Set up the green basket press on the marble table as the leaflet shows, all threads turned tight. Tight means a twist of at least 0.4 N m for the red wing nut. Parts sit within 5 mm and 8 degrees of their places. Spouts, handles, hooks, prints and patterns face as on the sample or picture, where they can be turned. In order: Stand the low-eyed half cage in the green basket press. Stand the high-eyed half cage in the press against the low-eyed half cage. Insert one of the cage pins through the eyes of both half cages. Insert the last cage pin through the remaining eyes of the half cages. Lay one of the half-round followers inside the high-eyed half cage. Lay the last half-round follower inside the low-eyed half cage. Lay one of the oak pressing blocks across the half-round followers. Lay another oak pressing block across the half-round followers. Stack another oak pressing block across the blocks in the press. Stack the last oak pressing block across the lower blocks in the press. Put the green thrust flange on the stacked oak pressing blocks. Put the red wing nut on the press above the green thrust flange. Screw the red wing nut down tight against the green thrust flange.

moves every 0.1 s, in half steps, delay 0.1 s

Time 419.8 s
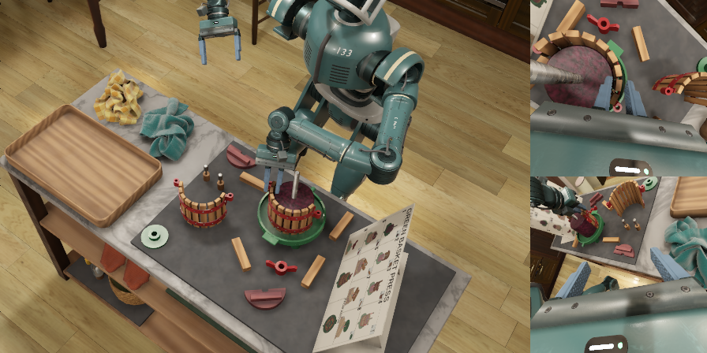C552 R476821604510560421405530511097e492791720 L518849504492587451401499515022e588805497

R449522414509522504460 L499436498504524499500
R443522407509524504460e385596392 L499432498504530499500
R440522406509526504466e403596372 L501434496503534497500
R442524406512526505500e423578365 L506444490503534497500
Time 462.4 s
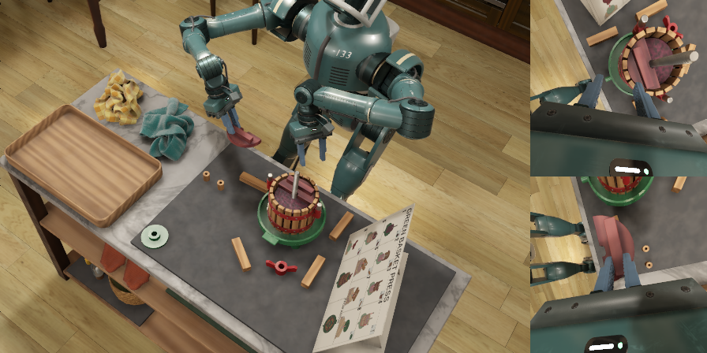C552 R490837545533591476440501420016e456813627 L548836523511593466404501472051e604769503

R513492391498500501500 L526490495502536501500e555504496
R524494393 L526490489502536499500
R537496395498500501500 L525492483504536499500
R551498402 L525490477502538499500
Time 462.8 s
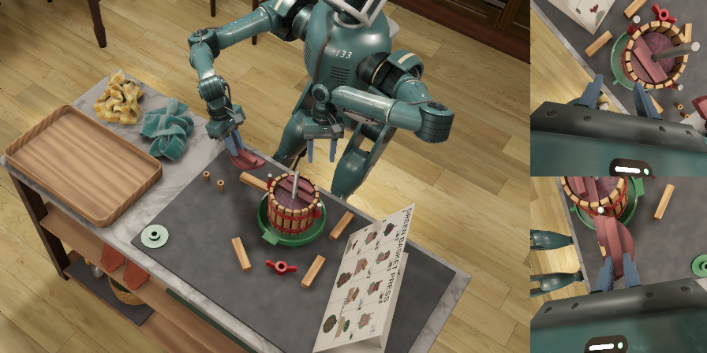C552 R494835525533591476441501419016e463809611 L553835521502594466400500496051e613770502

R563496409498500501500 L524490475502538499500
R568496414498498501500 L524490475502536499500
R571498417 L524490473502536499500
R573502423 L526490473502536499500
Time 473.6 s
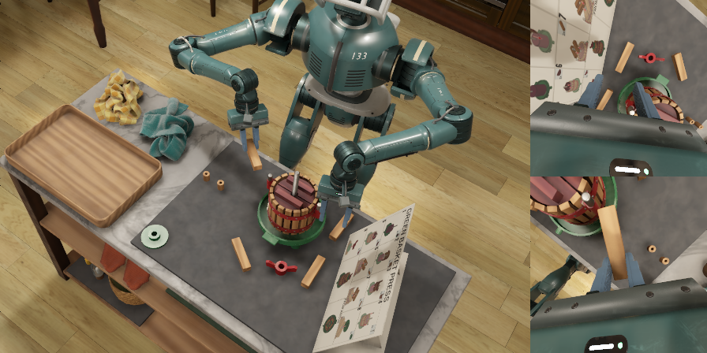C552 R502842538508594467403500477024e449815608 L556839468492597478406500533051e628783510

R524470475500536500500 L487598489508518498500e476544488
R531480469500536500500 L493600496507518496500
R537488466500536500500e531482438 L495598497507516496500
R542494462500536500500e539482434 L496588499506514498500
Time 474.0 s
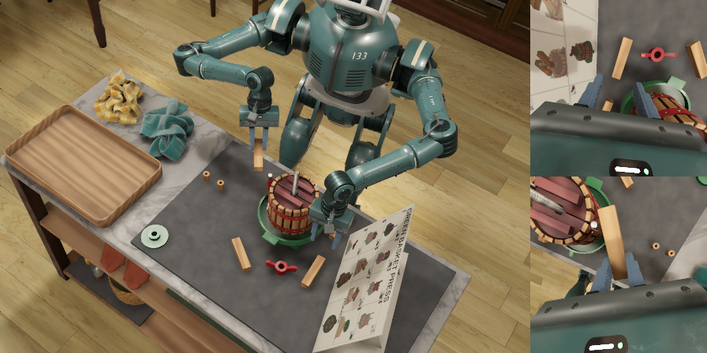C552 R508838533499594466400499501024e453812598 L554858466492598484410500544051e624791509

R545498459498536499500e542484437 L498572501504512499500
R549500458498536499500e548470438 L500552500503510497500
R547500459500536500500e549464442 L500534500
R545504459500534500500e552462447 L500518500502502499500
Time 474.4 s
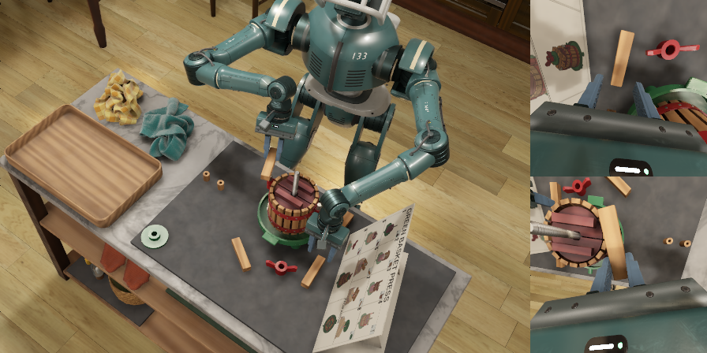C552 R519837522489594468405500532024e465805581 L554873466493599488414500551051e620800507

R546506461500534500500e555466450
R541508467499532498500
R534508472498526499500
R524510481498518501500
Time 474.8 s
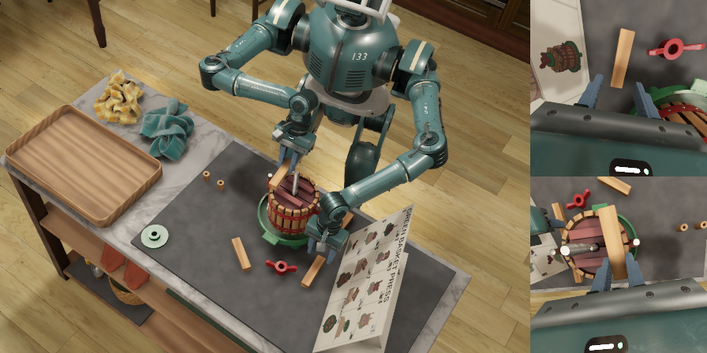C552 R528839516482594471414500552024e474801573 L554874466493599488414500552051e620801507

R516508490500512500500
R509504494
R501502498500502500500
R500500500
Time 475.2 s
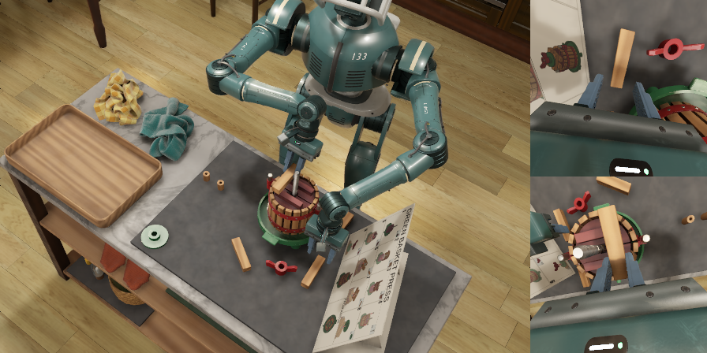C552 R531840513480594472419500558024e480801569 L554874466493599488414500552051e620801507

hold
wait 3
L499500498
hold
hold
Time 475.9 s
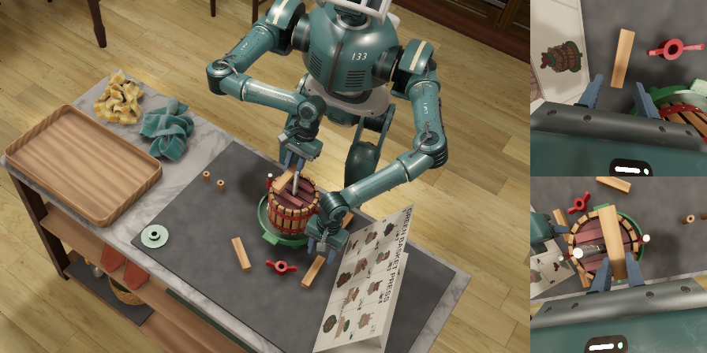C552 R531840513480594472419500558024e480801569 L554874466493599488414500552051e620801507

hold
R505508497
R508516492501500502500
R508518492
R505516497
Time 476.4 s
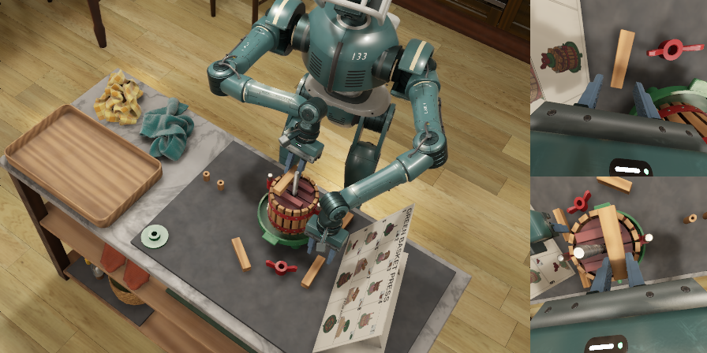C552 R532842512479594472419499558024e481802568 L553874466493599488414500552051e620801507

R502514499
R500510500
R500506500
hold
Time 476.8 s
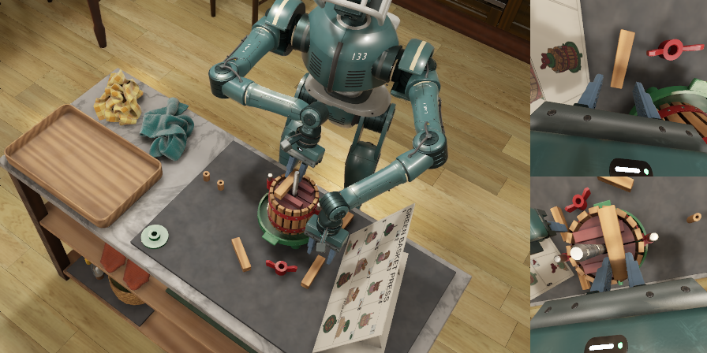C552 R532845512479594472419499558024e481803568 L553874466493599488414500552051e620801507

hold
R500502500500500500511 L498520501500498500500
L498538499
L497546497500496500500
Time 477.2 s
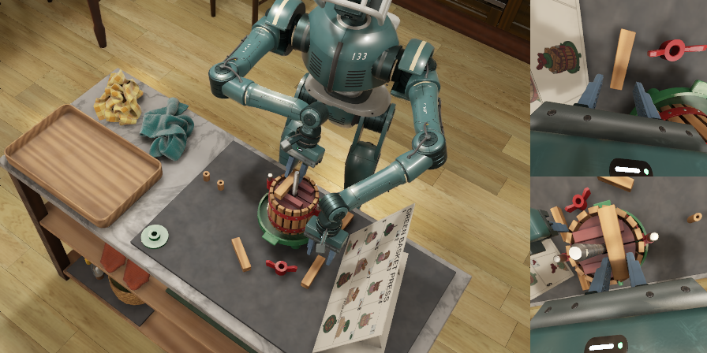C552 R532845512479594472419499558035e481803568 L553878465493599488414500551051e619803507

L497542497
L498538499
R500496500 L498530499
R502484499 L499516498
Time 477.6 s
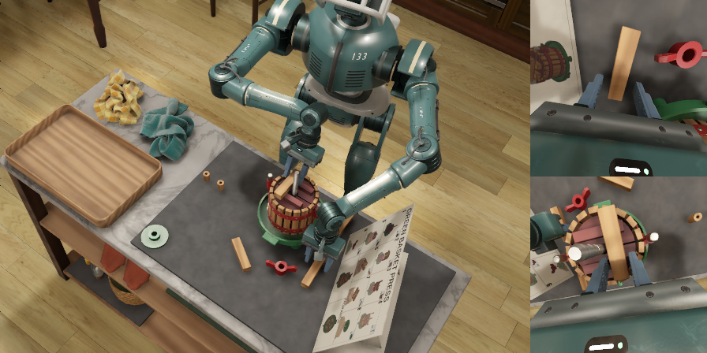C552 R532845512479594472419499558035e481803568 L553886465493599488413500549051e617808508

R502470501 L500504500498500501460
R502468501 L500500500498500501460
R501474502e499476502 L500500500500500500460
R501484502e499478502 L500500500500500500460
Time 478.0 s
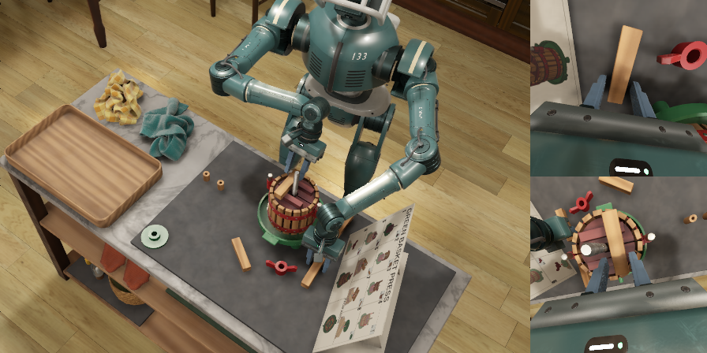C552 R533840512479594472419499558035e482801568 L553887465493599487413500549037e617808508

L500500500500500500467
L500500500
hold
hold
hold
